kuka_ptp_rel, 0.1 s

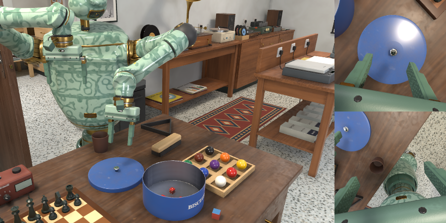R joints 132 13 -93 93 -98 113 -138, 444 -6 327, 0 0 -100, 0 -100 0, 110. L joints -49 143 48 112 106 -59 71, 535 180 137, 27 -8 -96, -26 -96 1, 59. Torso joints 240. Camera 1443 287 623, -92 5 -38, 5 100 2

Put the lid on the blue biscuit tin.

R: PTP_REL {A1 -0.09, A2 0.01, A3 -0.12, A4 0.13, A5 0.07, A6 -0.23, A7 0.17}
L: PTP_REL {A1 -2.49, A2 0.76, A3 -0.23, A4 -0.58, A5 -4.36, A6 2.17, A7 1.22}
SET_torso({t1 1.2})
